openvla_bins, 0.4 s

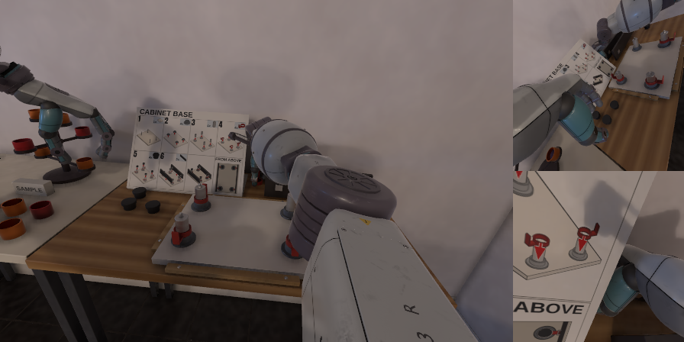R 7 28 912, -15 88 45, 39 -36 84, 51, tips 20 23 153, 35 101 155, 9 89 152. L -416 -44 551, -6 90 43, -70 27 -66, 52, tips 21 -22 153, 34 -94 155, 9 -94 155. Camera 436, 5 -90 -43

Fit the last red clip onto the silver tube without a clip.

133 72 99 128 128 128 75 128 128 128 128 129 127 128 126 127 128 128 128 128 128 128 111 128 128 128 128 128 128 128 128 128
